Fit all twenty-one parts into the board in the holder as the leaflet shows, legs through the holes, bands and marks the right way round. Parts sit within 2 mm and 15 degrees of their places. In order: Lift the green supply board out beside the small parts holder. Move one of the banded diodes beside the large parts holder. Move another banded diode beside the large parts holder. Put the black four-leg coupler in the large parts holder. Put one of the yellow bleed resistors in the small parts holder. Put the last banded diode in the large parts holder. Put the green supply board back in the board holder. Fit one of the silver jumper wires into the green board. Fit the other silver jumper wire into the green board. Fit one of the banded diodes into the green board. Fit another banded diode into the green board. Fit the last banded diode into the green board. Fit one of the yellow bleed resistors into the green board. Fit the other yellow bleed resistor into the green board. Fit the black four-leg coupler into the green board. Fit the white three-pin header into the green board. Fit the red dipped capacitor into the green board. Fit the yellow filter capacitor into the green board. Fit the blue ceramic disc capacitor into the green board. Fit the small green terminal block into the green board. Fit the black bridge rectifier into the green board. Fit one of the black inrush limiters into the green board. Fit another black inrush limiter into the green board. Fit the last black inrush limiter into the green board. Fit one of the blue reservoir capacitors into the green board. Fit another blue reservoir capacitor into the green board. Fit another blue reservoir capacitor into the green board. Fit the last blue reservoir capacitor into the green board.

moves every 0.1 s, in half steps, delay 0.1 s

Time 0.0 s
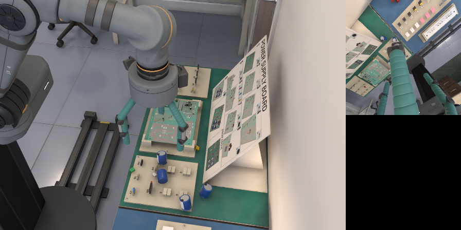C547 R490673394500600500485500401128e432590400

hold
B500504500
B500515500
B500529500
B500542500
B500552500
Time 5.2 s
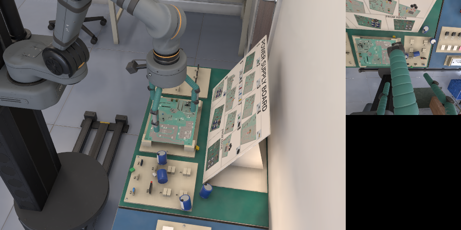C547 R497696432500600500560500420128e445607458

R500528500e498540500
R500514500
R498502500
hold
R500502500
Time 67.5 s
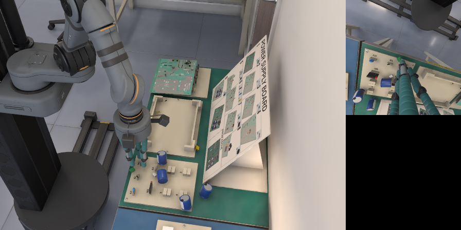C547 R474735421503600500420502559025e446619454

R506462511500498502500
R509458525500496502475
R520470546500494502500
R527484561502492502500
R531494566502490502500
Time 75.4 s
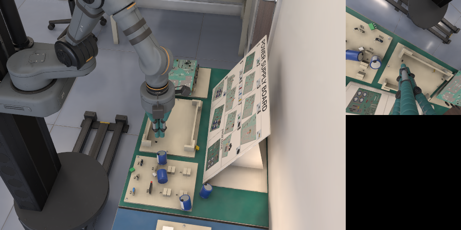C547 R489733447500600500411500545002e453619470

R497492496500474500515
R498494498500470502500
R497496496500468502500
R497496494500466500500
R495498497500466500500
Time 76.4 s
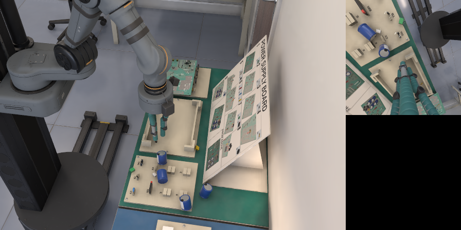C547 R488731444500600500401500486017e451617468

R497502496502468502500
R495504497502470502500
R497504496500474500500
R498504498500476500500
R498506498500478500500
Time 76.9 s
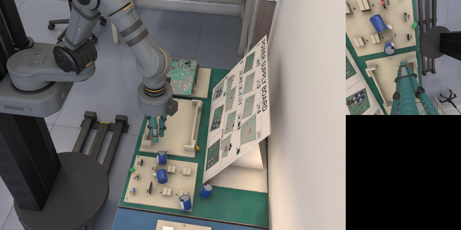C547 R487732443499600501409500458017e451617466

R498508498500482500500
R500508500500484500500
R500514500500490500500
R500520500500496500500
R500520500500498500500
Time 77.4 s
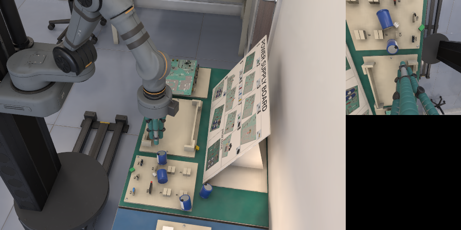C547 R487735443499600501416499446017e452618464

R500514500
R500508500
hold
hold
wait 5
R498500500500502498500
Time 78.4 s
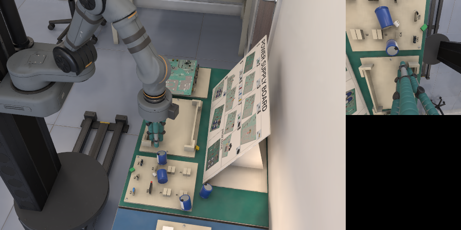C547 R487738443499600501416499445017e454619463

R498502500
R500506500
R500510500502500500500
R500512500
R500510498
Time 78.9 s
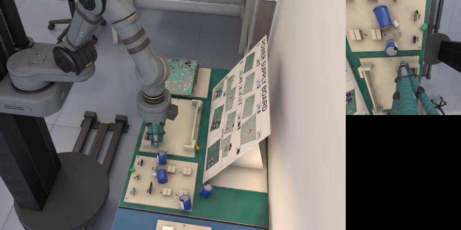C547 R486739443500600501416500446017e454619463

R500506500
R500500500
hold
hold
hold
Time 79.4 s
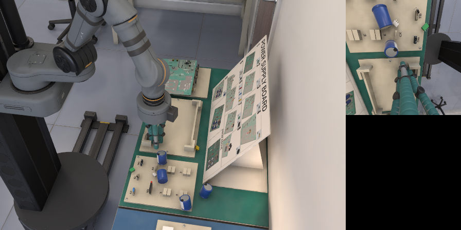C547 R486740443500600501416501446017e455620462

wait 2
R500502500502500502500
hold
R500502500502500502500
hold
R500502500500498502492
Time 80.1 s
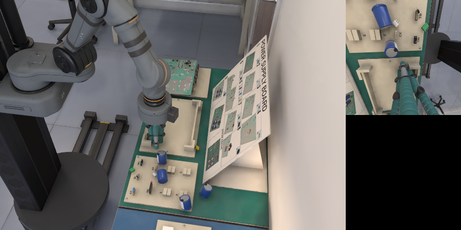C547 R487740443499600502416500446017e456620461

hold
R500502502500500500500
hold
hold
hold
hold
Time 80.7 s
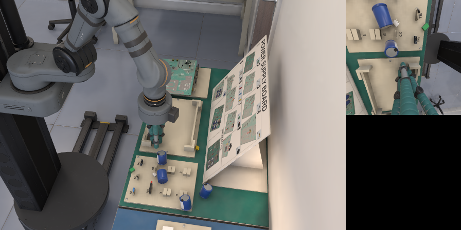C547 R486740443498600502416500445011e456620461

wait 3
R500500500
R500498500
R500496500
R500494500
R500492500
R500490500
R500482500
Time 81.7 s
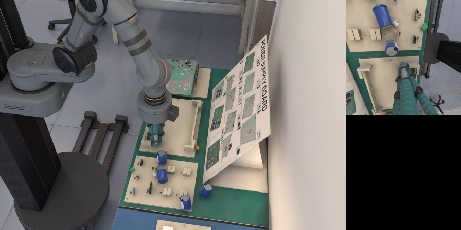C547 R486739443498600502416500446011e455620462

R500474498
R503460494500504500500
R508450483500510500500
R517458459500520500500
R527474434500526500500
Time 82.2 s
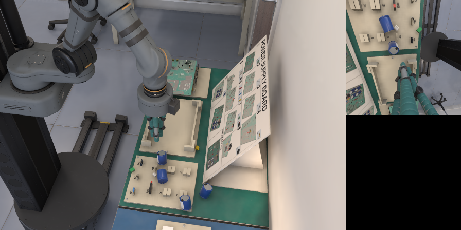C547 R488728441499600502413500450011e450617464

R537490414500530500500
R542498405500530500500
R540500410500530500500
R535502416500528500500
R532508427498526498500
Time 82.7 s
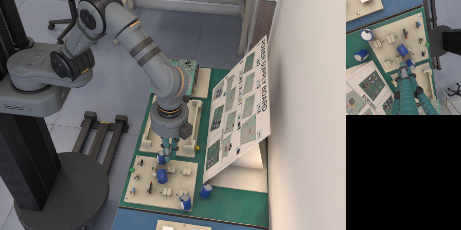C547 R498726417498600503403499476011e457624449

R528518438498524498500
R519532459498518498500
R511542478498512498500
R505542491
R502536498
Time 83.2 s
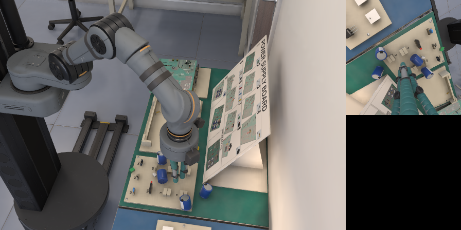C547 R504734406499600503400499494011e463634438

R500526500
R500518502
R500508502
hold
hold
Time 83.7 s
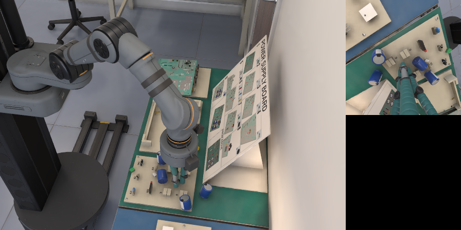C547 R504739406499600502400499494011e465636437

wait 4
R500500498
R499500496
R499502496
R500506498
R500506500
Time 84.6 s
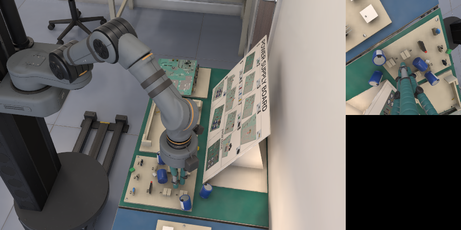C547 R504740405499600502400500493011e465636437

hold
hold
hold
R500500500500500498506
hold
hold
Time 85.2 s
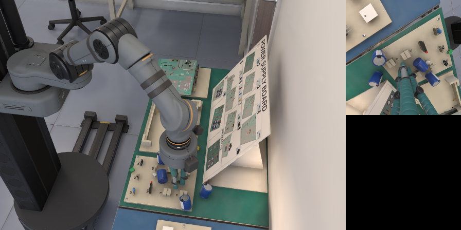C547 R504740405500600502400500494014e465636437

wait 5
R500500500
R500496500
R500492500
R500488500
R500482500
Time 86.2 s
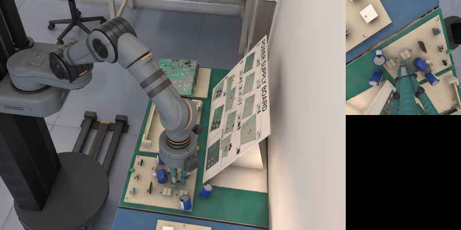C547 R504739405500600502400500494017e465636437

R500474500
R499462504
R498454512500498500500
R495458537500494502500
R489470564500490502483
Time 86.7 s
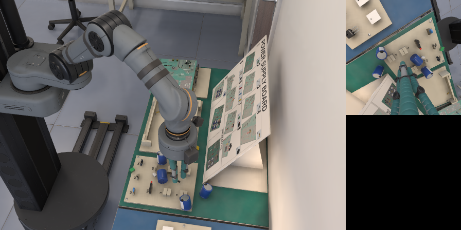C547 R503731406501600502400501493017e462632440

R485486585498488500500
R483496595498490500500
R481500599500490502500
R481500599502490502500
R481500599502490502500
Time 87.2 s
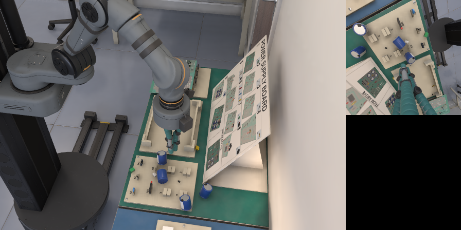C547 R499727429500600500401500483002e457622457

R481498599500490502500
R481498597500490502500
R483500593500490500500
R484500587500490500500
R485500581502492502500
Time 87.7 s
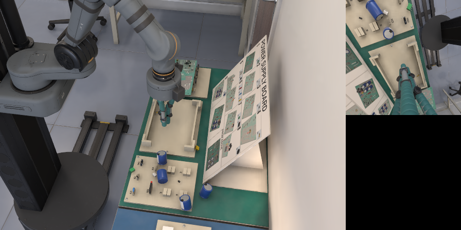C547 R493726456500600500404500474002e450616475

R488502572502492502500
R489504564500492500500
R489514552500492500500
R493522539500494500500
R497528523502496502500
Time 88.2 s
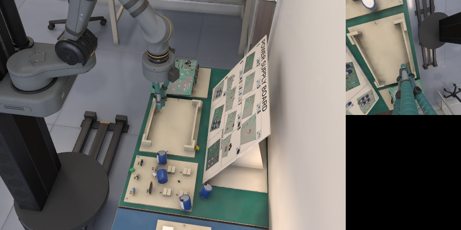C547 R489728475500600500406500466002e447614486

R499528510
R498524502
R498516500500500498500
R500508500
hold
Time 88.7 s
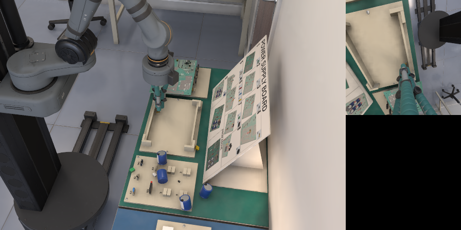C547 R488734478499600501407500464002e451616487

hold
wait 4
R500500498
hold
R500502498
R500508498
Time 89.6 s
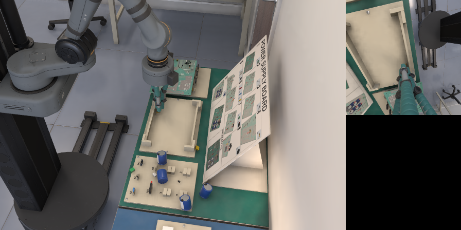C547 R488735478500600500407500464002e451616487

R500512500
R500512500
R500510500
R500508500
R500508500500498500500
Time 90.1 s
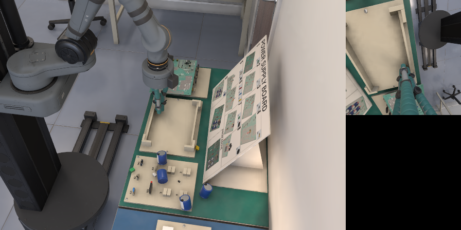C547 R488738478500600500407500464002e453617486

R500508500
R500508500
R500506500
R500504500
hold
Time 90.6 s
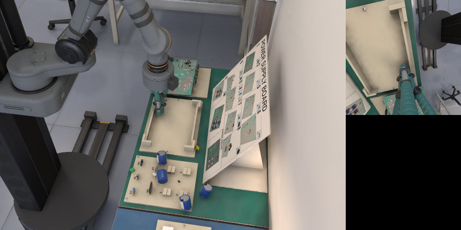C547 R488739478500600500407500463002e455617486

R500500500
hold
hold
hold
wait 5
R504502499
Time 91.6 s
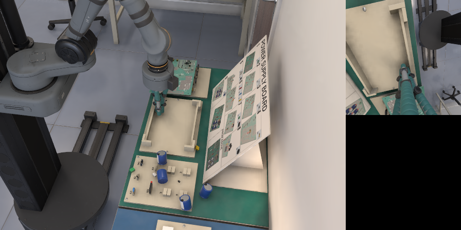C547 R488739478500600500407500463002e455617486

R508502499
R512502498
R512502498
R512502498
R514502496
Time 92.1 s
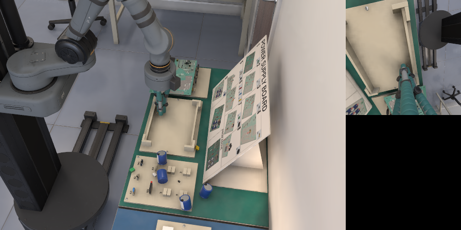C547 R490739477499600500407499463002e456618485

R514502496
R512502498
R512502498
R512502498
R510502499
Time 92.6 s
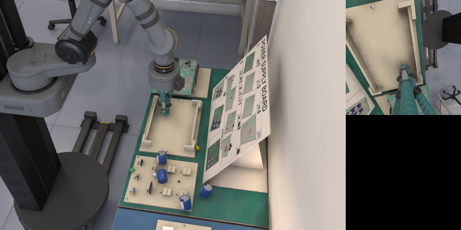C547 R493739477499600500407500463002e458619485

hold
hold
hold
R500500500
R500498500500502500500
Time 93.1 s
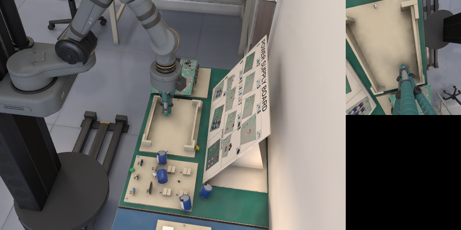C547 R494739477500600500407500463002e458619485

R500494500
R500490500
R500488500
R500488500
hold
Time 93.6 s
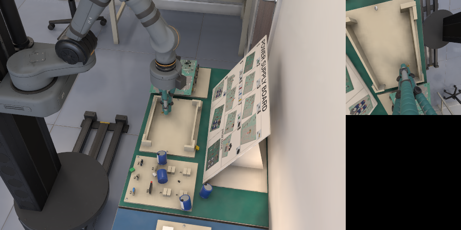C547 R494737477500600500407500464002e457619485

hold
hold
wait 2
R500498500
R500494500
R500492500
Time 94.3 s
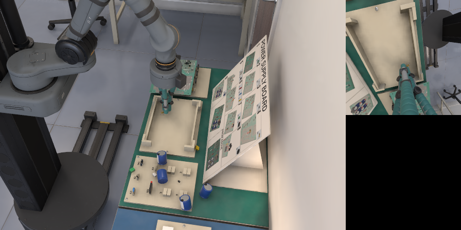C547 R494736477500600500407500464002e456618485

R500490500
R500488500500498500500
R500488500500494500500
R500490500500488500500
R500494500500482500500
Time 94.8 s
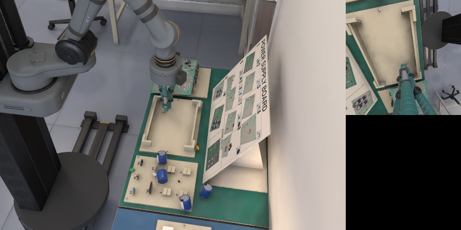C547 R494733477500600500408500461002e454617486

R500498500500478500500
R500498500500472500500
R500498500500468500500
R498498500500466500514
R498498502500466500500
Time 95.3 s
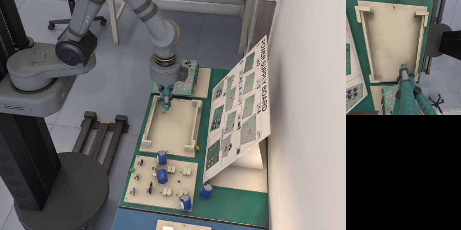C547 R494732477500600500421500439002e454617485

R498498502500466500500
R498498502500464500500
R500500500500466500500
R500500500500466500500
R498500502500466502500
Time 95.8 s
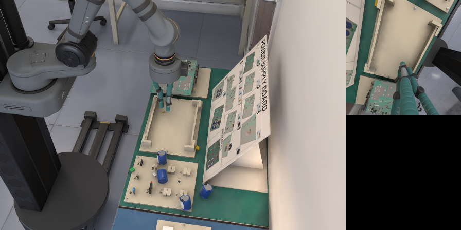C547 R494732477500600500446500416016e453616485

R498500502500466500500
R500500502500464500500
R500500502500464500500
R500500500500466500500
R498500500500466500500
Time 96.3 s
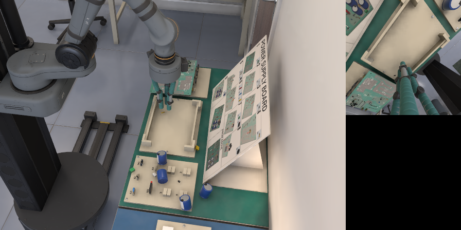C547 R494732478500600500477500403016e453616484

R498500500500466500500
R498500502502466500500
R500500502502466500500
R500500502500466500500
R498500502500464500500
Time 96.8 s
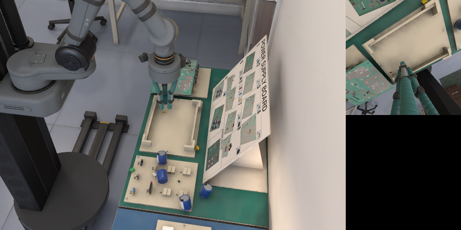C547 R494732478500600500510500401016e452616482

R498502502500464500500
R498502500500466500500
R500502500500466502500
R500502502500466500500
R500502502500466500500
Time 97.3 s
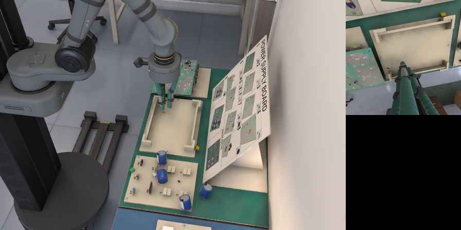C547 R493732478499600500543501410016e453616481

R498502502500466500500
R500504500500470500500
R500504500500472500500
R500504500500474500500
R498506500500476500500
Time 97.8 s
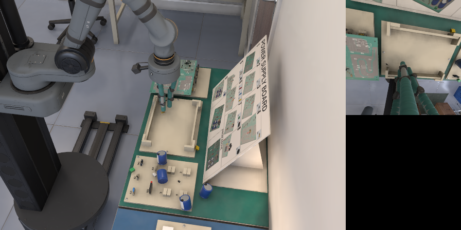C547 R493733479499600500568500426016e453616480

R498506500500480500500
R500506500500484500500
R500514500500490500500
R500520500500496500500
R500520500500498500500
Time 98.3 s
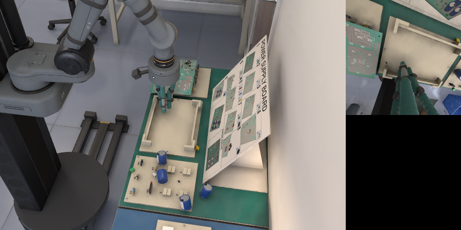C547 R493736479499600500578500438016e455616480

R500516500
hold
R500502502
hold
R500500500
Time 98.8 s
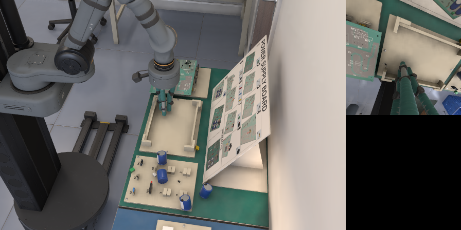C547 R493739479499600500579500438016e457618480

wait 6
R498500500500502500500
R498502498
R500508498500502500500
R500510500
R500510500
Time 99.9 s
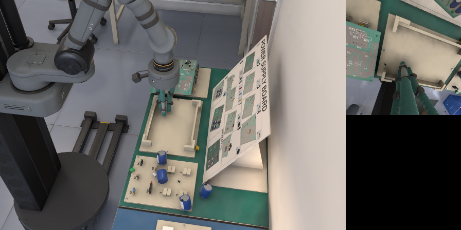C547 R493740479500600500578500437016e458618480

R500500500
hold
hold
hold
hold
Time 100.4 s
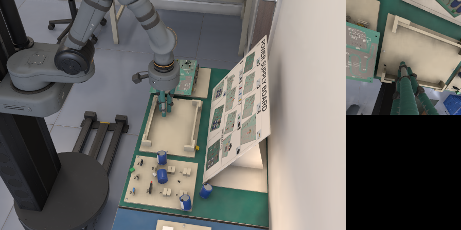C547 R493740479500600500578500437016e458618480

hold
R500502500503500504500
R498502500503502508500
R498502500503502506500
hold
R498504500
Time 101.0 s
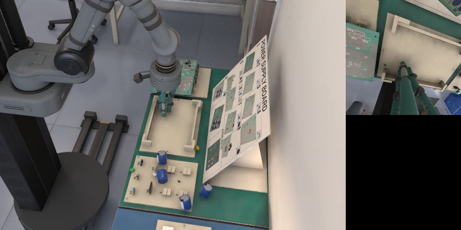C547 R493740479496600502577504436016e459619479

hold
hold
R498504500500500502484
hold
hold
hold
